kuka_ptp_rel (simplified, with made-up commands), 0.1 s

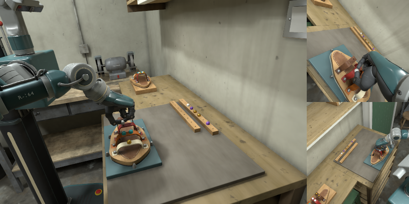R joints 122 83 -116 126 90 -56 10, 446 -236 97, 1 0 -100, 83 56 0, 2, tips 17 33 107, 19 57 109, 6 44 66, -10 41 60, -22 40 54. Torso joints 611. Base. Camera 559 -780 415, -1 91 -41, 100 -2 -8

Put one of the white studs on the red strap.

PTP_REL {A1 -0.20, A2 -0.01, A3 -0.09, A4 0.06, A5 -0.24, A6 0.22, A7 0.10}
GRIP(0.0)
